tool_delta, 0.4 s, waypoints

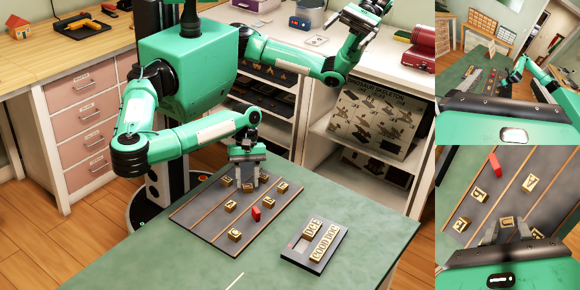R 94 923 1092, 4 92 -38, -99 -1 -12, 43. L 374 534 1306, -64 22 -74, -76 -25 60, 110. Base. Camera 959, 0 58 81, 100 0 0

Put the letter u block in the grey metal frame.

R499500502500500500476 L500500500500500500500 B500500500
